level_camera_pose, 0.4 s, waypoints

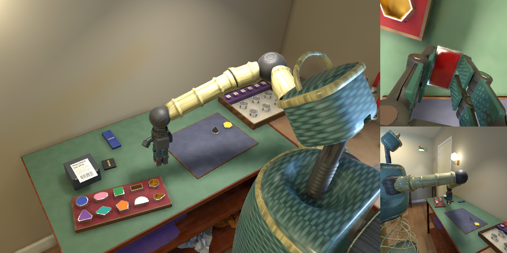R -82 1071 1046, 0 100 0, -38 0 93, 31. Camera 1156, 3 65 76, 100 -4 0
R480768512500600500462500593031

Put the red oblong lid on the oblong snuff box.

R464769488500600500465500594023
